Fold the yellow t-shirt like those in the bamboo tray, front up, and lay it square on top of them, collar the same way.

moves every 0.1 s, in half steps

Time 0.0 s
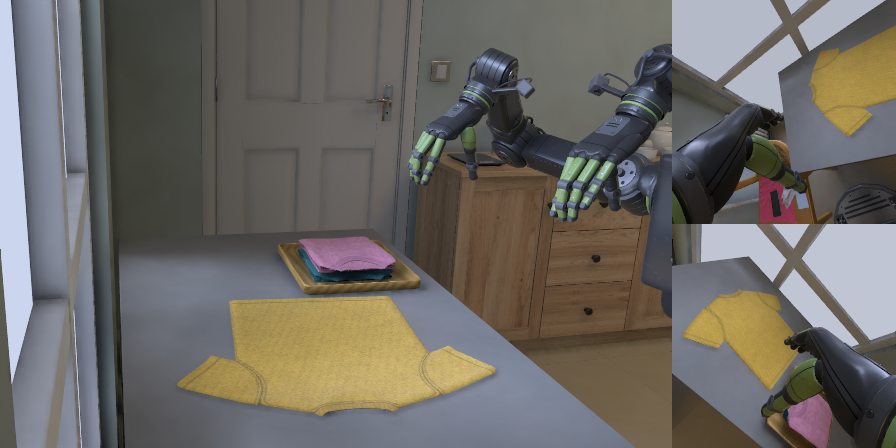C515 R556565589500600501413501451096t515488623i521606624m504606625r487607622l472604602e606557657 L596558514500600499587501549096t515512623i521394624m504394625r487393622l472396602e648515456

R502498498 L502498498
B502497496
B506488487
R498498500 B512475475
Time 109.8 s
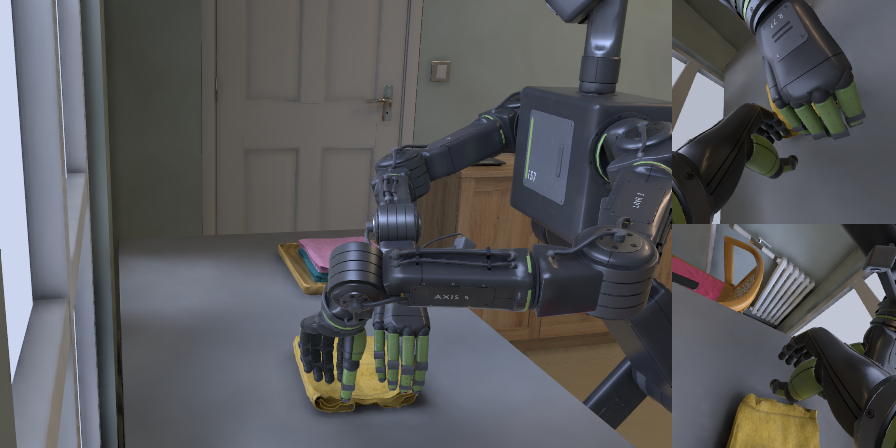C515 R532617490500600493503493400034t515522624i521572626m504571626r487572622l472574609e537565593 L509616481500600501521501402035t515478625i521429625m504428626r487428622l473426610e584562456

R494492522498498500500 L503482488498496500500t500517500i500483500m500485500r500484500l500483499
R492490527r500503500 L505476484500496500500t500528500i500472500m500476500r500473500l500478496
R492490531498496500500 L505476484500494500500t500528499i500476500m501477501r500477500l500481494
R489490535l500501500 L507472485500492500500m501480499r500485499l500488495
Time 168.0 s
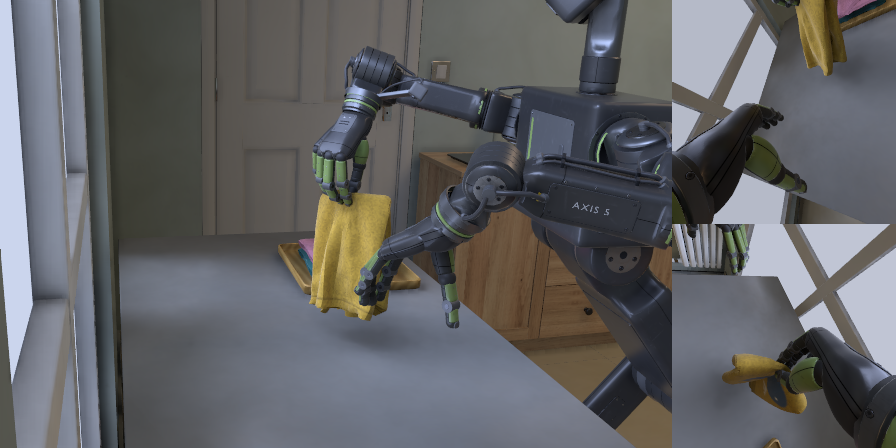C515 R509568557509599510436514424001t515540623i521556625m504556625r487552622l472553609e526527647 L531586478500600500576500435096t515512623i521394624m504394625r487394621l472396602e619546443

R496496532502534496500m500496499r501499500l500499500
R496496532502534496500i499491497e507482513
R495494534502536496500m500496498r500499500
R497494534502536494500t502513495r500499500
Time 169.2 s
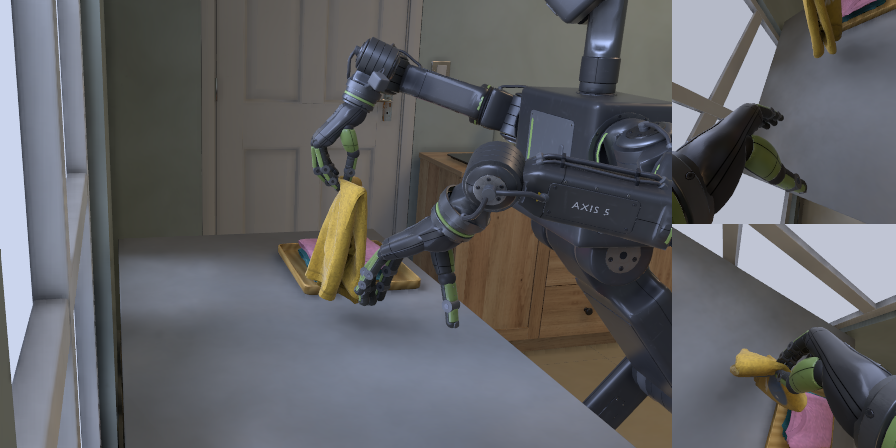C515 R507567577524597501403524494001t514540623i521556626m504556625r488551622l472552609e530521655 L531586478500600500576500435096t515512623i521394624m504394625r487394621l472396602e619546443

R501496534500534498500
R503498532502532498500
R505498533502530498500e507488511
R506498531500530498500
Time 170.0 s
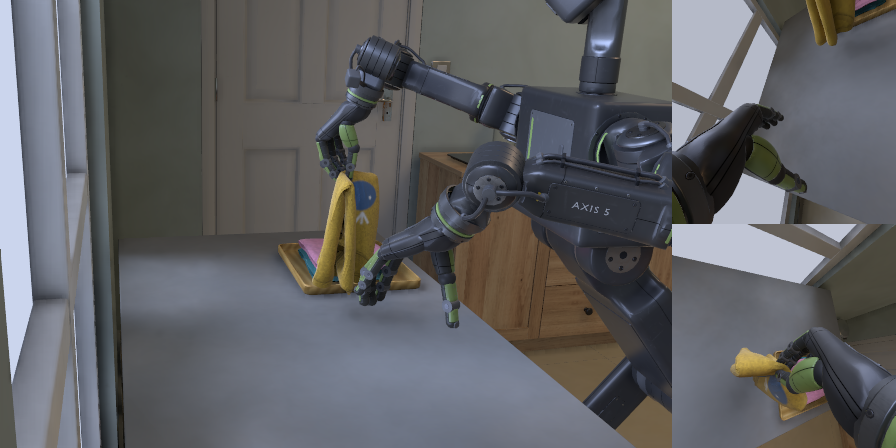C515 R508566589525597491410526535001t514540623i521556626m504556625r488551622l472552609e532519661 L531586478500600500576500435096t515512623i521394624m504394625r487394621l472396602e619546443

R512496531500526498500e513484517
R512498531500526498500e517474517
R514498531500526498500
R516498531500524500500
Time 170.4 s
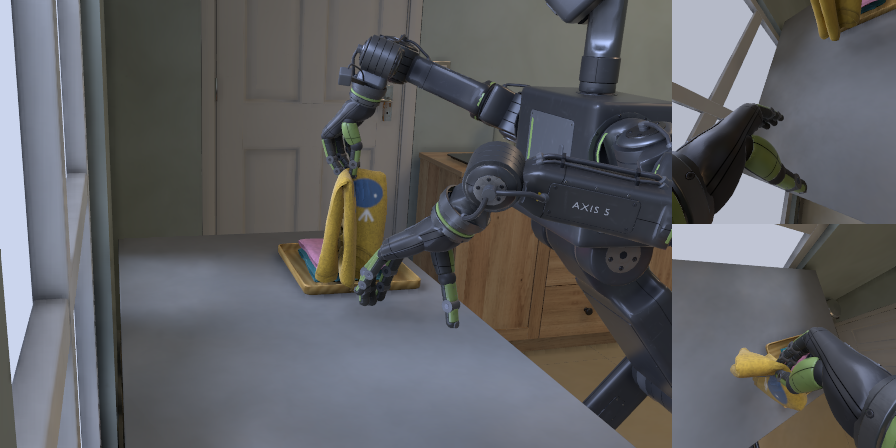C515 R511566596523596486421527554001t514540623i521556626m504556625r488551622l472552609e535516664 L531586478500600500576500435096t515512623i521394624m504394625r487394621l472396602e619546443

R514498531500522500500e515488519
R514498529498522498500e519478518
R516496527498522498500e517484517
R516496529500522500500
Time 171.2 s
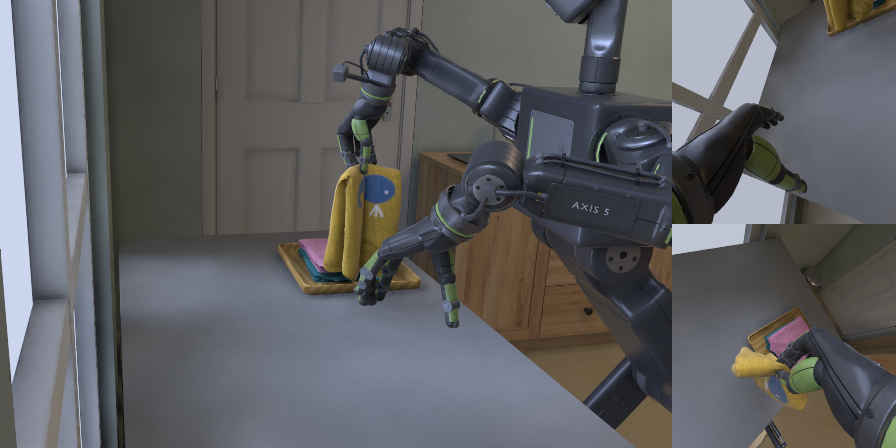C515 R516566607519596478442529576001t514540623i521556626m504556625r488551622l472552609e542511672 L531586478500600500576500435096t515512623i521394624m504394625r487394621l472396602e619546443

R518498525500518500500
R518498523500516500500
R516498523498516500500
R514498523498516500500
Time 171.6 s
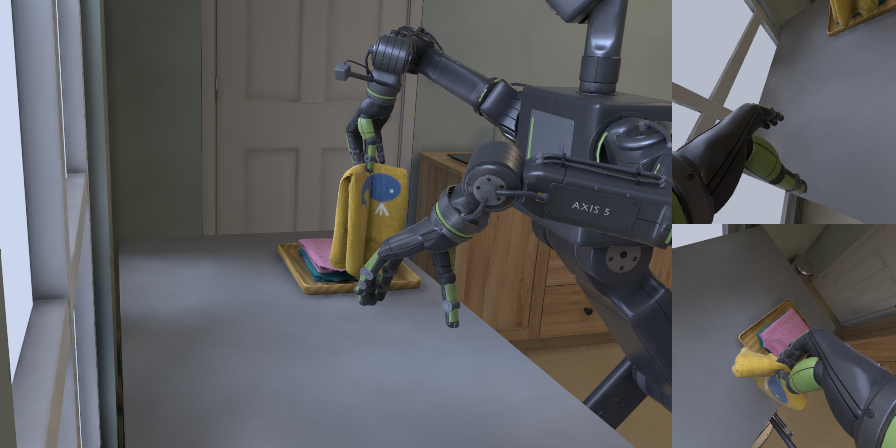C515 R520566612515596475452530582001t514540623i521556626m504556625r488551622l472552609e545511676 L531586478500600500576500435096t515512623i521394624m504394625r487394621l472396602e619546443

R516498521500514498500e515492513
R517498519500514498500e517486511
R517498519500514500500e517488513
R515498519500512500500e515496513
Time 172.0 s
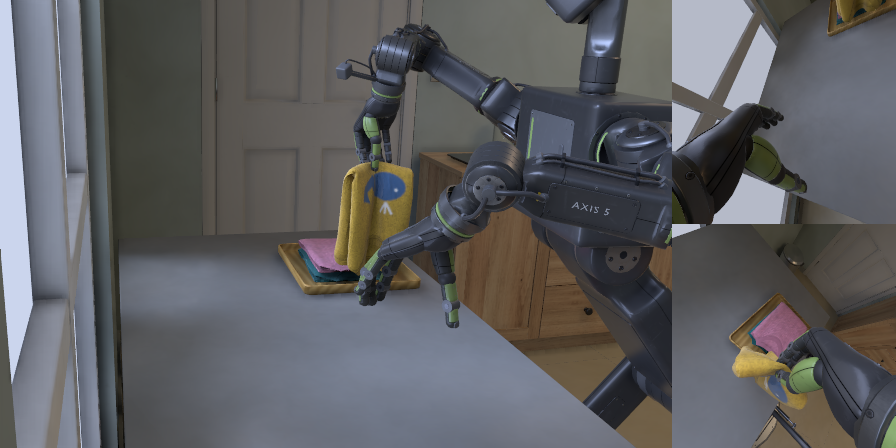C515 R523566616513595473461530587001t514540623i521556626m504556625r488551622l472552609e549509679 L531586478500600500576500435096t515512623i521394624m504394625r487394621l472396602e619546443

R513498519498510500500e513500513
R515500517500510500500e513498513
R513498515500510500500e513492509
R509498509
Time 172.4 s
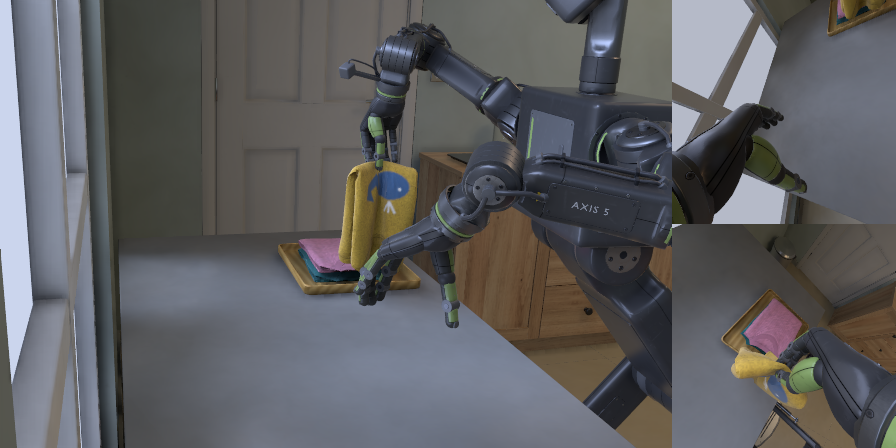C515 R525566619511595471468530590001t514540623i521556626m504556625r488551622l472552609e552508682 L531586478500600500576500435096t515512623i521394624m504394625r487394621l472396602e619546443

hold
R502498502 L502498502
hold
hold
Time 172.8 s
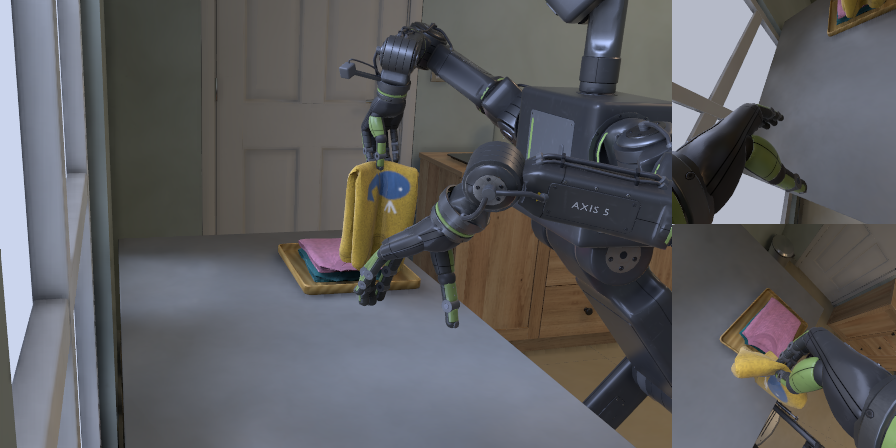C515 R525566619511595471469530590001t514540623i521556626m504556625r488551622l472552609e552508682 L531586478500600500576500435096t515512623i521394624m504394625r487394621l472396602e619546443

hold
hold
hold
hold
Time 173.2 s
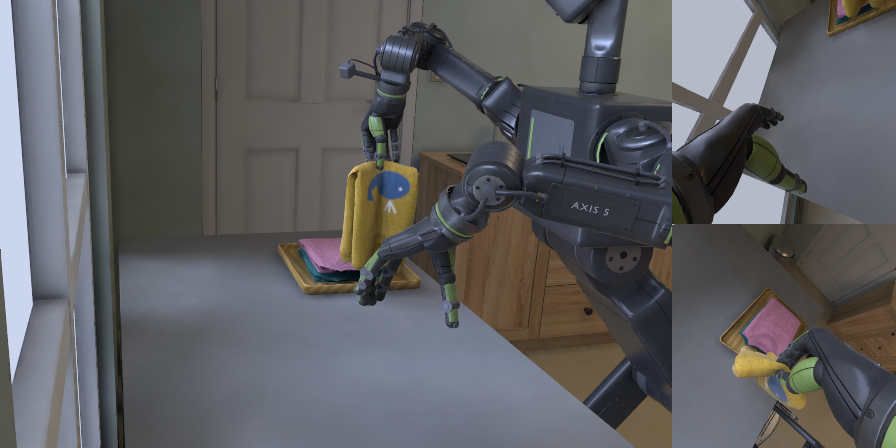C515 R525566619511595471469530590001t514540623i521556626m504556625r488551622l472552609e552508682 L531586479500600500576500435096t515512623i521394624m504394625r487394621l472396602e619546443

hold
hold
hold
hold
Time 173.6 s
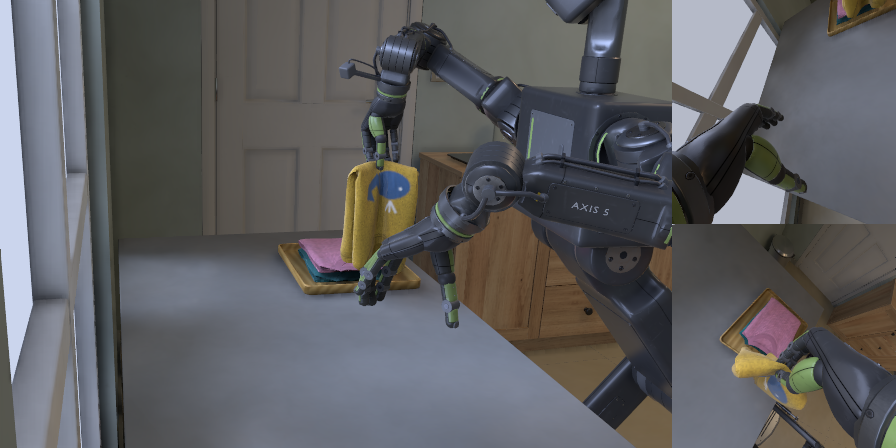C515 R525566619511595471468530590001t514540623i521556626m504556625r488551622l472552609e552508682 L531586479500600500576500435096t515512623i521394624m504394625r487394621l472396602e619546443

hold
hold
hold
hold
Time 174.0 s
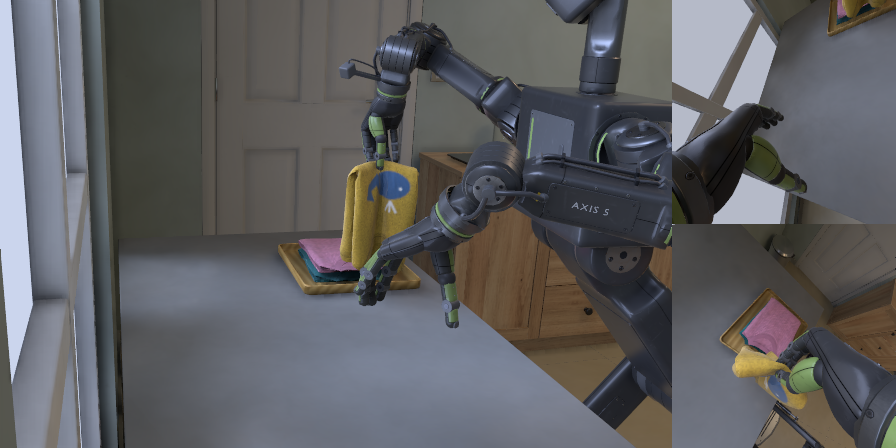C515 R525566619511595471468530590001t514540623i521556626m504556625r488551622l472552609e552508682 L531586479500600500576500435096t515512623i521394624m504394625r487394621l472396602e619546443

hold
hold
hold
hold
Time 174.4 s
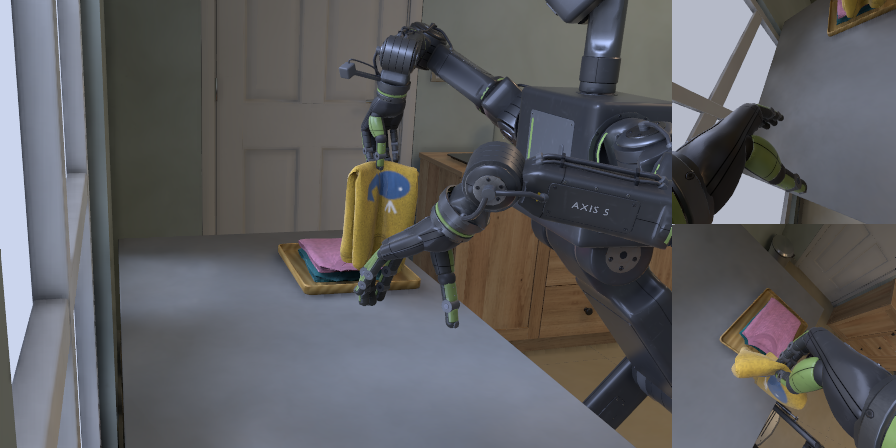C515 R525566619511595471468530590001t514540623i521556626m504556625r488551622l472552609e552508682 L531586479500600500576500435096t515512623i521394624m504394625r487394621l472396602e619546443

hold
hold
hold
hold
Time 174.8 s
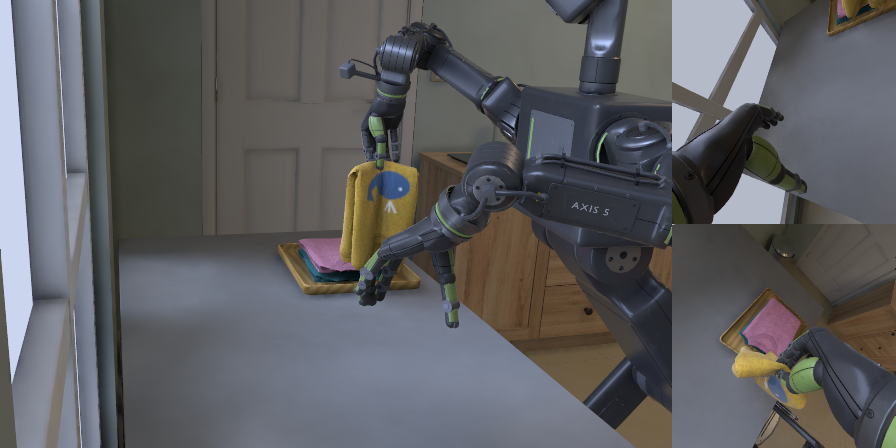C515 R525566619511595471468530590001t514540623i521556626m504556625r488551622l472552609e552508682 L531586479500600500576500435096t515512623i521394624m504394625r487394621l472396602e619546443

hold
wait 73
R502504500498502500500
R502510498
R502512498498500500500
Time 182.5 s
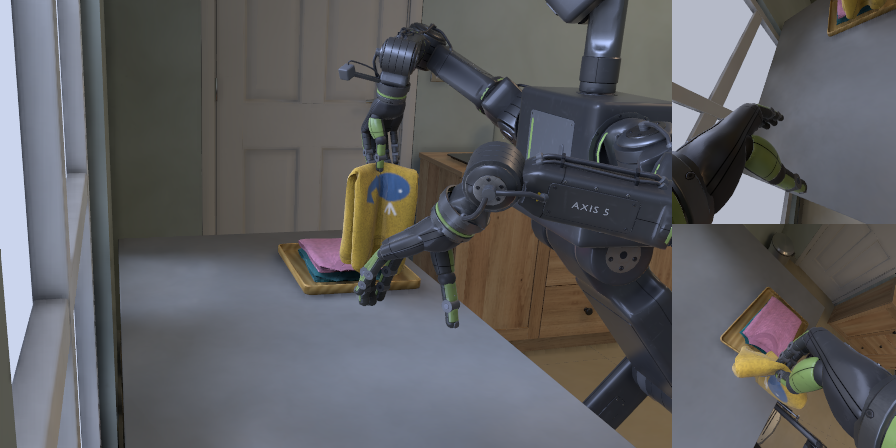C515 R525567619511595471469531590001t514540623i521556626m504556625r488551622l472552609e552509682 L531586479500600500576500435096t515512623i521394624m504394625r487394621l472396602e619546443

R502512498496500500500
R502514498496500500500
R500516500496500498500
R500514500496500498500
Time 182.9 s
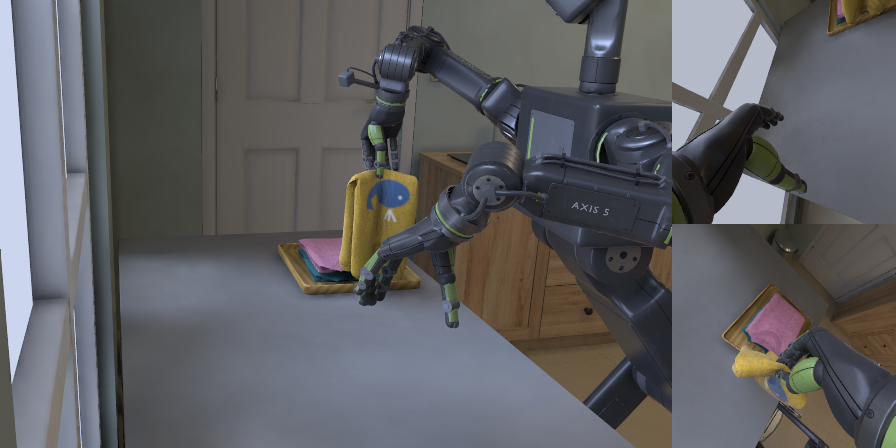C515 R525570618511594468469534589001t514540623i521556626m504556625r488551622l472552609e551510682 L531586479500600500576500435096t515512623i521394624m504394625r487394621l472396602e619546443

R500514500494500500500
R502512502494500500500
R502508506494500498500
R499506510494500498500
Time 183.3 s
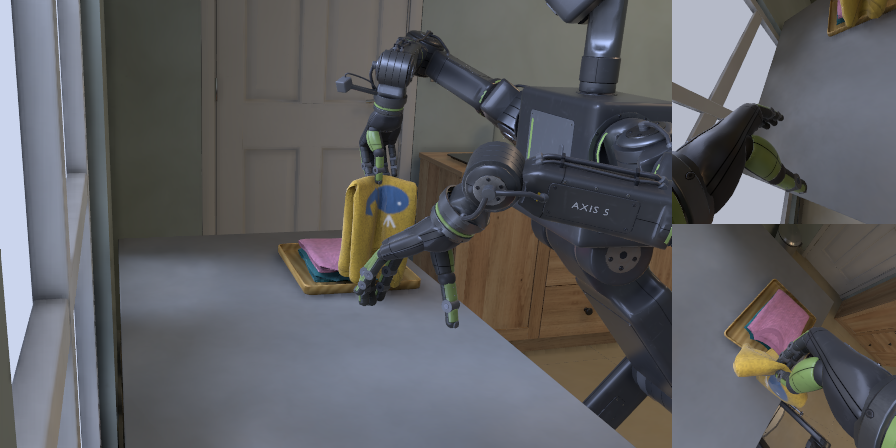C515 R525573618513593465470537588001t514540623i521556626m504556625r488551622l472552609e551513684 L531586479500600500576500435096t515512623i521394624m504394625r487394621l472396602e619546443

R495506516492500497500
R492504525492500497500
R489502535492500497500
R489502541492500497500
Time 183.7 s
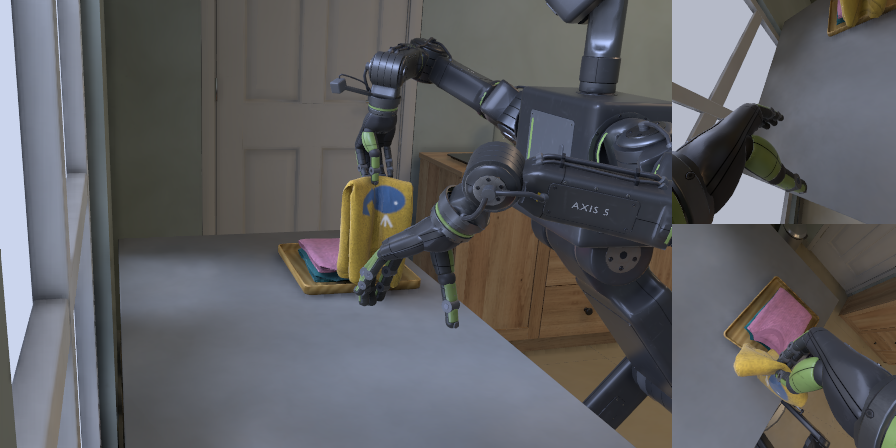C515 R524574622514591460470542586001t514540623i521556626m504556625r488551622l472552609e555517690 L531586478500600500576500435096t515512623i521394624m504394625r487394621l472396602e619546443

R489502543492500497500
R487504543492500499500
R487504543492500499500
R489506537492500497500
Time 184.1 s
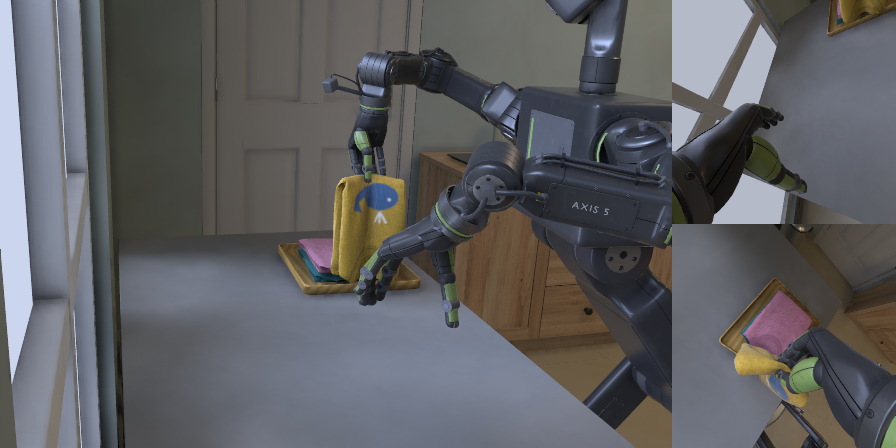C515 R520576632516587454471549582001t514540623i521556626m504556625r488551622l472552609e562524696 L531586479500600500576500435096t515512623i521394624m504394625r487394621l472396602e619546443

R489506533492500497500
R490508531494500498500
R490510531494502498500
R492514529494502498500
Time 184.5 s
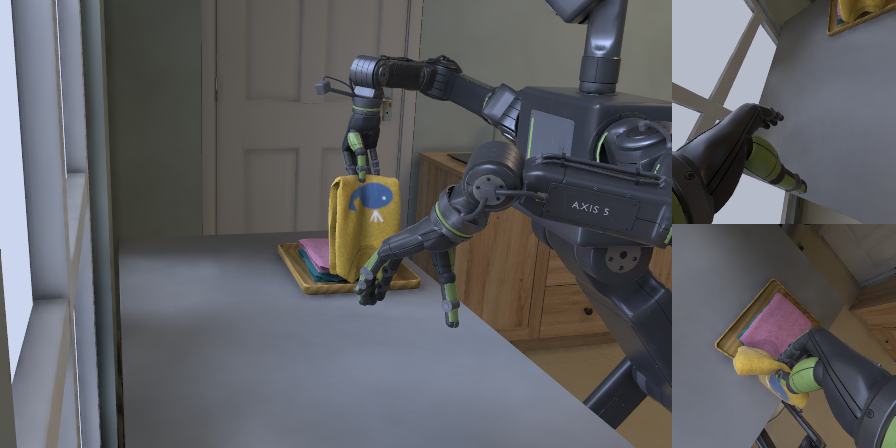C515 R518577638518585450472553580001t514540623i521556626m504556625r488551622l472552609e567528700 L531586479500600500576500435096t515512623i521394624m504394625r487394621l472396602e619546443

R494514528494500500500
R494514526494500500500
R492514525494500500500
R494514524494500498500
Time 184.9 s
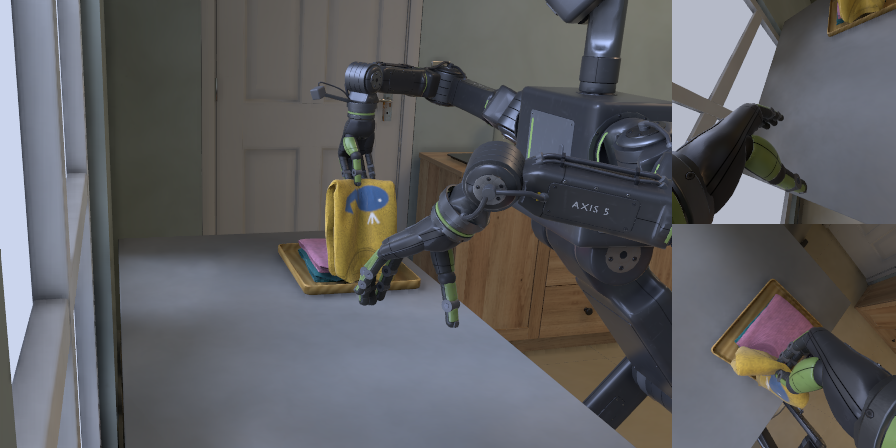C515 R516581644519582446473557577001t514540623i521556626m504556625r488551622l472552609e570532702 L531586479500600500576500435096t515512623i521394624m504394625r487394621l472396602e619546443

R494514522
R494514520496500500500
R497512518496500500500
R497510516496500500500
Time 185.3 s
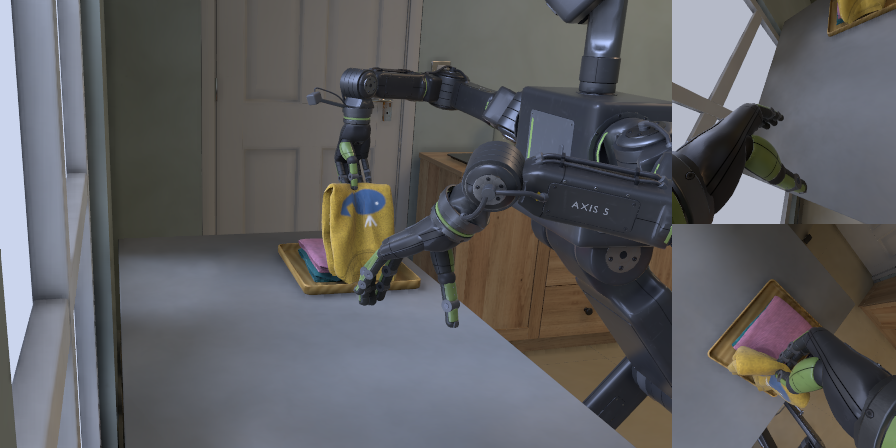C515 R515584648520580443474560576001t514540623i521556626m504556625r488551622l472552609e573534704 L531586479500600500576500435096t515512623i521394624m504394625r487394621l472396602e619546443

R497508514
R499504508498500500500
hold
R502498500
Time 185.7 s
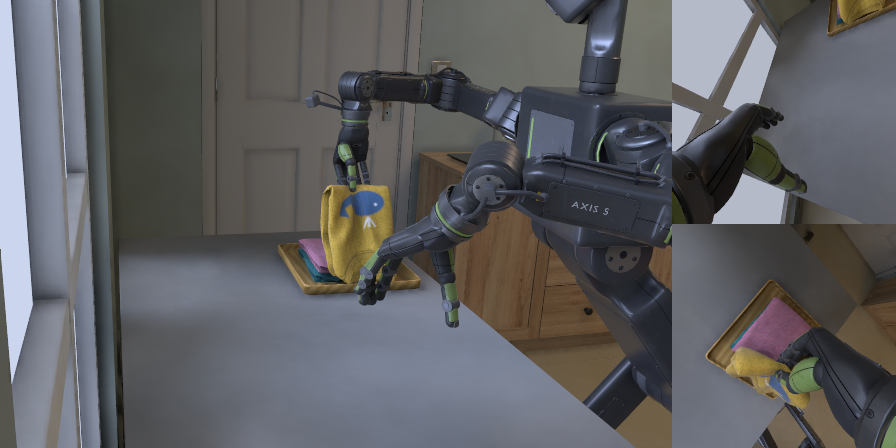C515 R514586650520579442474561574001t514540623i521556626m504556625r488551622l472552609e574535704 L531586479500600500576500435096t515512623i521394624m504394625r487394621l472396602e619546443

hold
hold
hold
hold
R502498498
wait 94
R500504506
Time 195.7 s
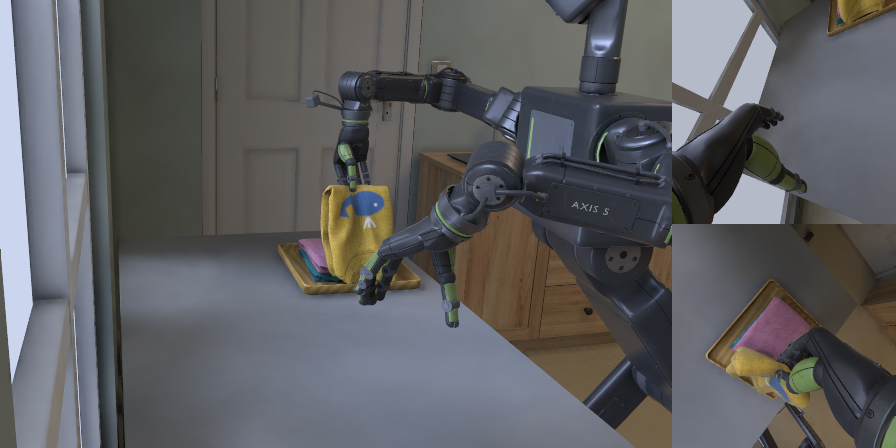C515 R514586650520579442474561575001t514540623i521556626m504556625r488551622l472552609e574535704 L531586479500600500576500435096t515512623i521394624m504394625r487394621l472396602e619546443

R497510514498500498500
R496512520496500498500
R494514522
R494516522496500500500
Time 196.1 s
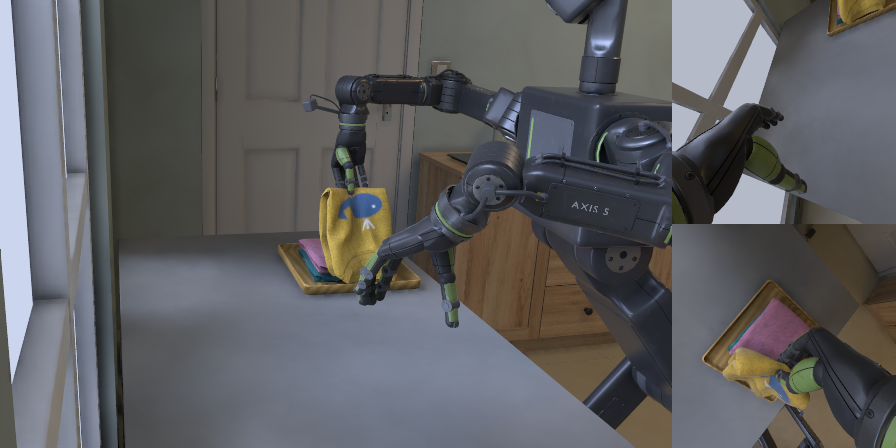C515 R513589653521578441475563573001t514540623i521556626m504556625r488551622l472552609e575536705 L531586479500600500576500435096t515512623i521394624m504394625r487394621l472396602e619546443

R494518522496500500500
R494518524496500500500
R492520525496500500500
R492522525496500498500
